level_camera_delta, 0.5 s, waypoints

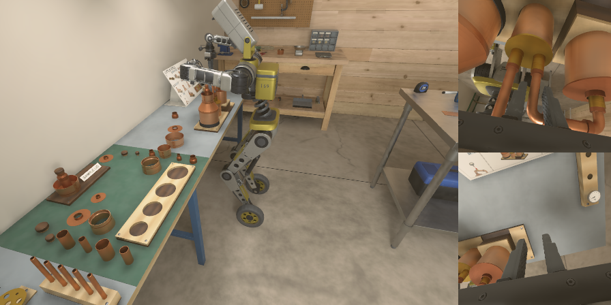R -147 464 1806, 0 100 0, 30 0 96, 25. L -109 534 1512, 62 77 -17, 26 0 96, 25. Base. Camera 720, -1 57 82, 100 2 0

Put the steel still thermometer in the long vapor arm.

R511544555500500500513 L468466501500500502500
